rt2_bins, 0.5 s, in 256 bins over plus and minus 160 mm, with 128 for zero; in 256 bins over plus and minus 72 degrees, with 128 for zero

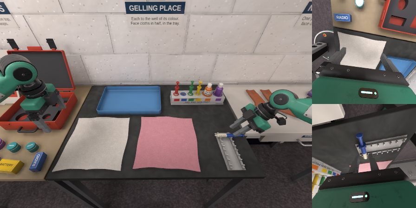R 507 -353 864, 0 50 -87, -100 -1 0, 30. L 495 393 966, 0 0 -100, 100 1 0, 110. Base. Head 0 44. Camera 136 0 1386, 72 0 -70, 0 -100 0

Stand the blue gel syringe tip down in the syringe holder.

0 128 142 104 128 128 128 186 128 128 128 128 128 128 0 128 128 128 128 128
